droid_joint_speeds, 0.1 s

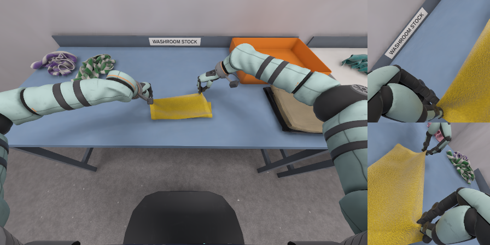R joints 83 48 -67 74 129 -63 -29, 609 -85 862, 2 9 -100, 21 97 9, 0, tips 12 43 101, 19 47 107, 4 34 100. L joints 76 63 -67 116 65 -80 93, 561 154 863, 9 -1 -100, -99 14 -9, 0, tips 14 -33 105, 18 -46 106, 4 -44 106. Torso joints 174. Base. Head 0 46. Camera 184 0 1274, 52 0 -85, 0 -100 0

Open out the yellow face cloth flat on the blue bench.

[0.03, 0.15, 0.02, 0.24, -0.15, 0.22, 0.21, 1.00, 0.000, 0.000, 0.000, 0.000, 0.000, 0.000, 0.000, 0.000, 0.000, 0.02, 0.11, 0.10, 0.05, 0.03, 0.15, -0.13, 1.00, 0.000, 0.000, 0.000, 0.000, 0.000, 0.000, 0.000, 0.000, 0.000, 0.000, 0.000, 0.000, 0.00, 0.00, 0.00]
